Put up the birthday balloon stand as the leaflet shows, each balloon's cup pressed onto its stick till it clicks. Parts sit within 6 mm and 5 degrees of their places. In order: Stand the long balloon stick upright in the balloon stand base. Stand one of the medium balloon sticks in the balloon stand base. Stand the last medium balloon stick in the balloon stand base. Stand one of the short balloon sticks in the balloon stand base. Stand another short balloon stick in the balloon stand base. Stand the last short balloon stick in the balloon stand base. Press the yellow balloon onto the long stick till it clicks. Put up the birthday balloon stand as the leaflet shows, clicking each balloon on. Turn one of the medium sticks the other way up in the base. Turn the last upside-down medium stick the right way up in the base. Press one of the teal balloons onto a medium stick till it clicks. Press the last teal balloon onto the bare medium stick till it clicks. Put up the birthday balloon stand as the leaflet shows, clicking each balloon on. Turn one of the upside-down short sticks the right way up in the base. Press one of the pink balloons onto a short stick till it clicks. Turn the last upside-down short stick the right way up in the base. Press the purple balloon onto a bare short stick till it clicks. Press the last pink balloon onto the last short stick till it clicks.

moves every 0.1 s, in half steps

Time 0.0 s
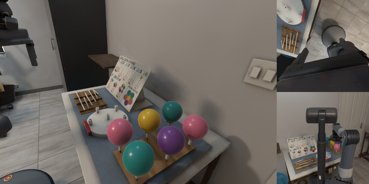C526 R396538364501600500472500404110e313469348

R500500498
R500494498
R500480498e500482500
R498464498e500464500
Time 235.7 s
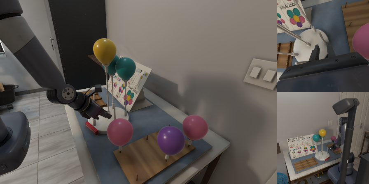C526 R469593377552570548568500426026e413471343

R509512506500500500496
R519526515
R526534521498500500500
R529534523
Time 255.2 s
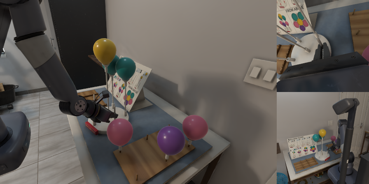C526 R476598383552561560575500434006e427480344

R500504498
hold
hold
R498500500500500500520
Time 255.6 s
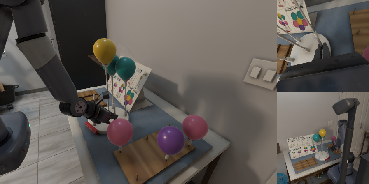C526 R476599383552561560575501434006e427481344

hold
hold
hold
R500498498
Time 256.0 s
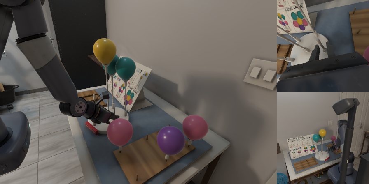C526 R476599384552561560575501434026e427481344

R492488491
R484476483
R484460481502494498500
R491446485505488493500
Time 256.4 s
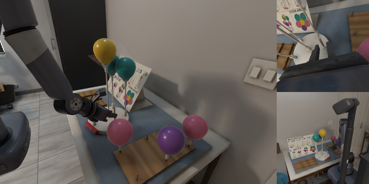C526 R474594381551561561576500435026e423477341

R501426496506478491500
R509410504506468489540
R511404496500460490540
R510414480490458492540
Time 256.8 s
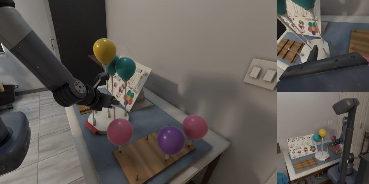C526 R476574380539556574590494457041e412469335

R512442457489476494540
R512474445491502498540
R509492429492518501540
R500500416489524508540
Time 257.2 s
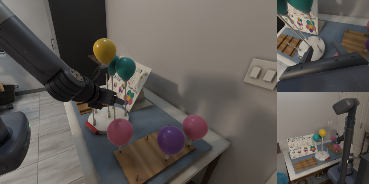C526 R478569366540561568589491455077e404466330

R498504403488528514538
R495508399487530519500
R494512405487528519500
R496514423489522516500
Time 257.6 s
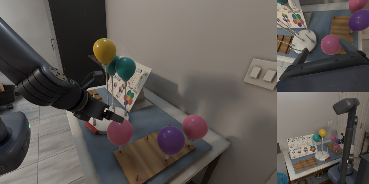C526 R477570346544571554579497439110e398464326

R499518443492516514500
R503518461494512511500
R506520480495508507500
R508520499496504503500
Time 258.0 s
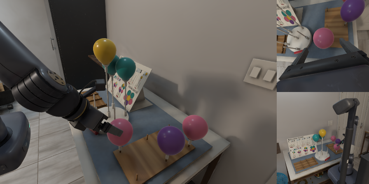C526 R478574339543576548574500433110e400464324

R505514505
hold
hold
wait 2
R507512507
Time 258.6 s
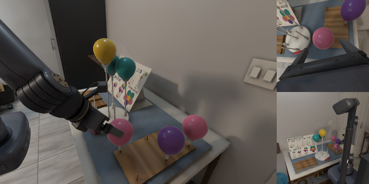C526 R479576339543577547574500433110e401465324

R515526513
R523540522
R527546525
R528546527
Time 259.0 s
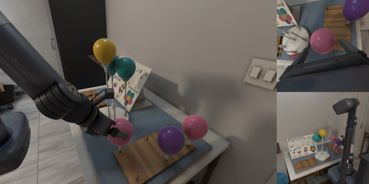C526 R483583343543577547574500433110e410469324

R523540526
R518534521
R515526515500500498494
R505514513495500493500
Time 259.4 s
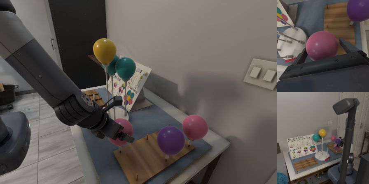C526 R487591348543577547574500433110e419474326

R494504511490500488496
R493498505492500489500
hold
hold
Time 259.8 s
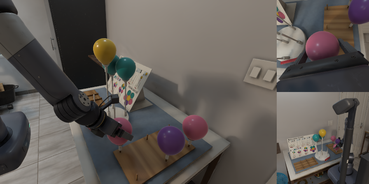C526 R487592350548576543574491433102e418473328

R498500500500500500494
hold
R498500500500500500494
hold
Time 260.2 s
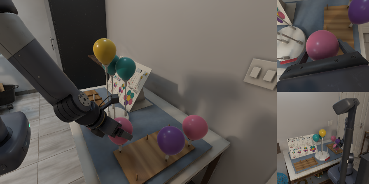C526 R487592350549576543574491433096e418473328

R498500498500500500494
hold
hold
R500500500500500502504
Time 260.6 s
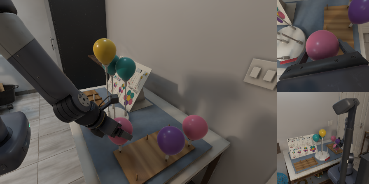C526 R487592350549576543574491433098e418473328

hold
R498500500500500500504
hold
hold
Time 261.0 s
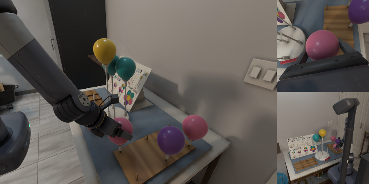C526 R487592350549576543573491433098e418473328

hold
R500500500500500500504
R500490500
R500474500
R498454502
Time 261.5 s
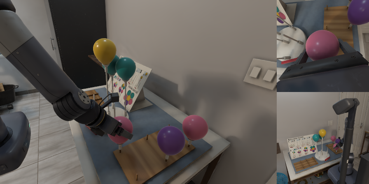C526 R487589350548576543574491433099e416472328

R496438509
R491428526502500502500
R485424548503500504500
R478424565503500504500
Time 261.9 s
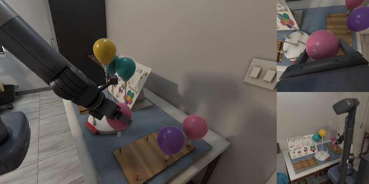C526 R485575355548576544573493433099e403465331

R472420577505500503500
R470426577
R475436570506500501500
R479448563
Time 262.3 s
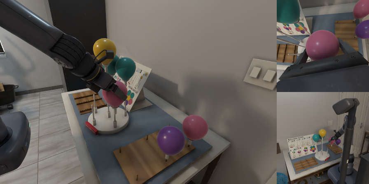C526 R479559372547576546573495432099e388461335

R483462552506500501500
R489478541
R496494533
R503510524
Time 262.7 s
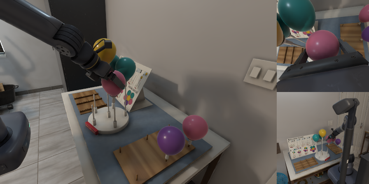C526 R477554381547575548573497432099e384460336

R507520515502500498500
R507516507
R502508502
hold
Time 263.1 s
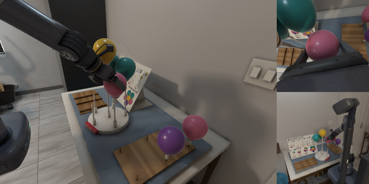C526 R478557384547574548573497432099e387461337

hold
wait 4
R498502498
R495504497
R493506495500500502500
